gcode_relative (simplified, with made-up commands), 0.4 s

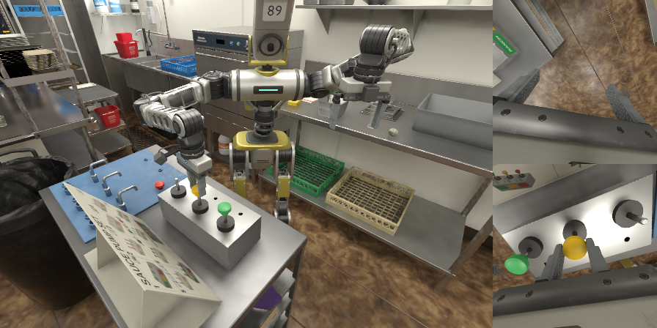R 501 -248 195, 0 0 -100, -76 -65 0, 36. L 453 198 371, 0 0 -100, 0 100 0, 110. Base. Camera 1055 -130 646, -83 4 -55, 5 100 0

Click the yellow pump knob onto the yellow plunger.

T1 G91 G1 X-0.3 Y-0.3 Z10.1 A0.0 B0.0 C0.0 S26.7
